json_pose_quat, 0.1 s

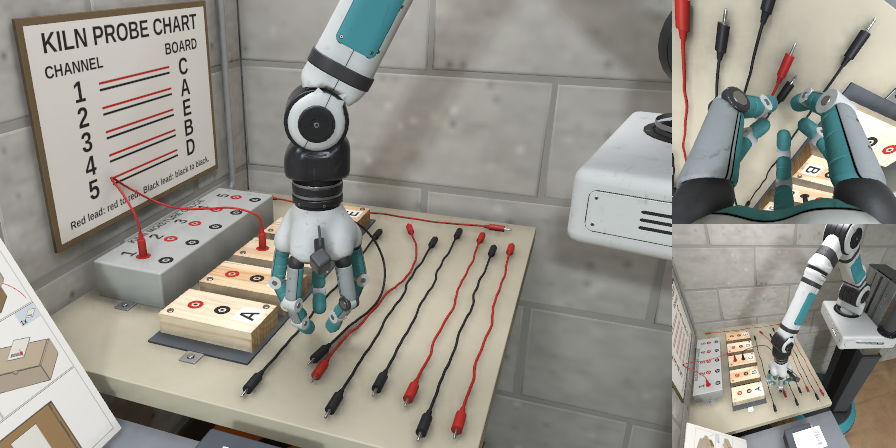R 436 271 57, 0 0 -100, 95 -32 -1, 34, tips 0 -25 146, 24 -8 147, 15 20 147, -15 20 146, -24 -8 147. Base. Camera 34 858 468, 50 -78 -38, -84 -54 0
{"arm": {"position": [0.436, 0.271, 0.057], "rotation": [0.002, -0.812, -0.584, 0.001], "gripper": 0.034, "thumb": [0.000, -0.025, 0.146], "index": [0.024, -0.008, 0.147], "middle": [0.015, 0.020, 0.147], "ring": [-0.015, 0.020, 0.146], "little": [-0.024, -0.008, 0.147]}, "base": [0.000, 0.000, 0.000]}

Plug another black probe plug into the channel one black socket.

{"arm": {"position": [0.433, 0.276, 0.042], "rotation": [0.003, -0.811, -0.585, 0.002], "little": [-0.025, -0.008, 0.146]}}
